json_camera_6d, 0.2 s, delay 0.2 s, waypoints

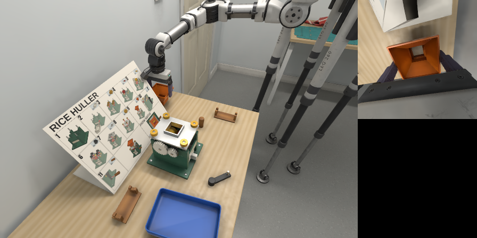R -92 -135 920, 3 72 69, -91 -26 31, 100. Base. Camera 614, -2 -72 -69
{"arm": {"position": [-0.092, -0.135, 0.920], "rotation": [-0.409, 0.641, -0.649, -0.912, -0.265, 0.313], "gripper": 0.100}, "base": [0.000, 0.000, 0.000]}

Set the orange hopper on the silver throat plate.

{"arm": {"position": [-0.078, -0.174, 0.867], "rotation": [-0.409, 0.641, -0.650, -0.912, -0.265, 0.313], "gripper": 0.097}, "base": [0.000, 0.001, 0.000]}
